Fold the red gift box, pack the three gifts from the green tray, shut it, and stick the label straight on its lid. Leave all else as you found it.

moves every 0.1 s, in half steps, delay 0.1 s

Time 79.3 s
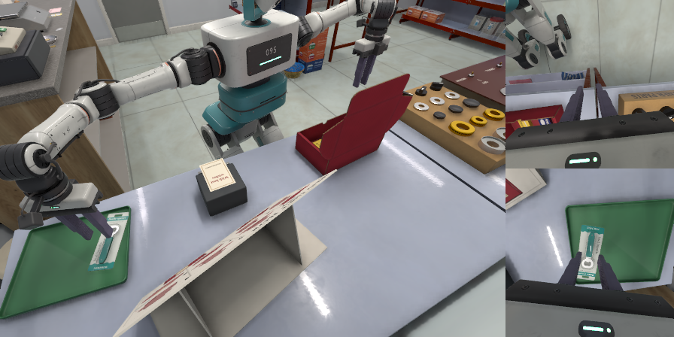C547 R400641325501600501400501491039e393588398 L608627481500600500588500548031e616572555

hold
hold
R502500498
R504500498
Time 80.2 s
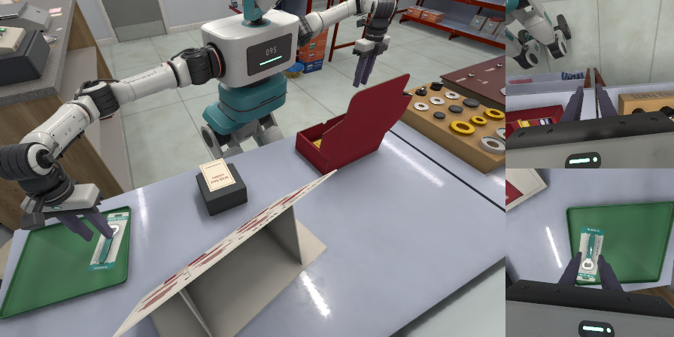C547 R401641324500600500400500491039e394588398 L608627481500600500588500548031e616572555

R500526500
R500548502
R498548502
R498534502500500500496
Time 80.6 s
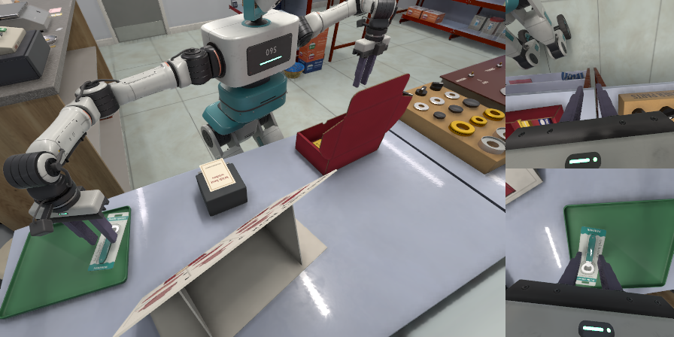C547 R401648324500600500400500491039e393588398 L608627481500600500588500548031e616572555

R500520502
R500510500
hold
hold
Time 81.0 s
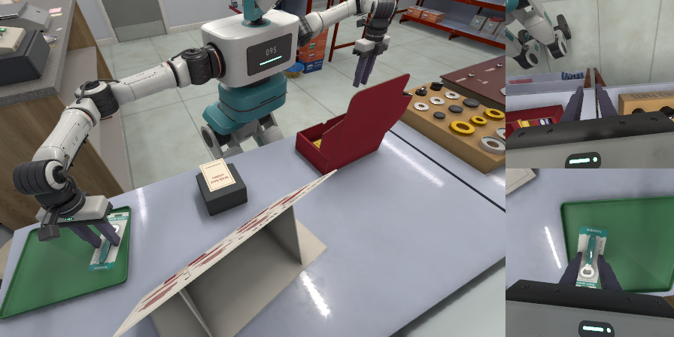C547 R400652324500600500400500491035e392588399 L608627481500600500588500548031e616572555

R500498500500500500496
hold
R500500500500500500496
hold
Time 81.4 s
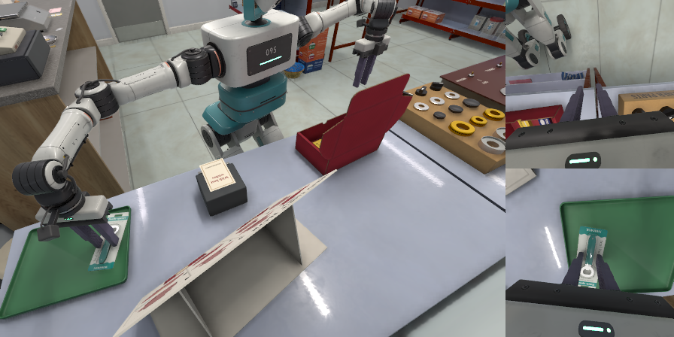C547 R400652324500600500400500491027e392588399 L608627481500600500588500548031e616572555

R500500500500500500496
hold
R500500500500500500496
hold
R500500500500500500496
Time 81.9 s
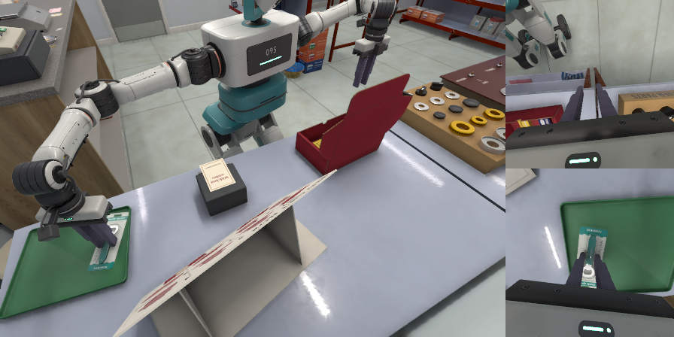C547 R400652324500600500400500491022e392588399 L608627481500600500588500548031e616572555

R500500502
R498500502
hold
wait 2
R500470500
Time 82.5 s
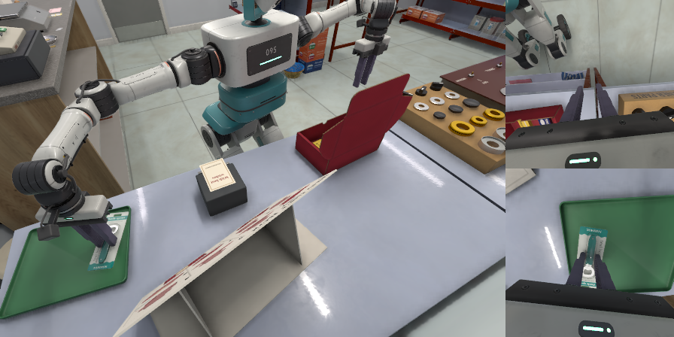C547 R400652325500600500400500491022e392588399 L608627481500600500588500548031e616572555

R502438502
R512410507
R529398514500498500500
R560418533500486500500
